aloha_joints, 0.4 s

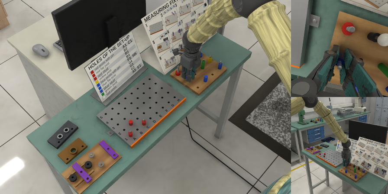R joints 118 13 -9 85 4 -31 -24, 808 -429 52, 1 0 -100, 9 -100 0, 13. Torso joints 768. Camera 136 357 1212, 48 -38 -79, -64 -77 -3
[2.060, 0.219, -0.156, 1.490, 0.074, -0.550, -0.420, 0.12, 0.768]

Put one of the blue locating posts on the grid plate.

[2.069, 0.146, -0.137, 1.460, 0.092, -0.597, -0.360, 0.00, 0.768]
